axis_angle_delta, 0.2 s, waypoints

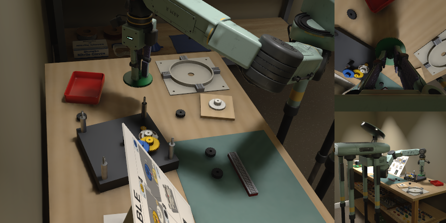R 699 -69 128, 0 1 -100, -70 -71 -1, 18. Base. Camera 883 787 703, -24 -74 -63, -97 25 7

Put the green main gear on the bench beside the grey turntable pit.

position: -1.8 -4.8 -2.5; rotation: -0.97 0.24 -0.10 0.4; gripper: 0.0
base: 0.0 0.0 0.0
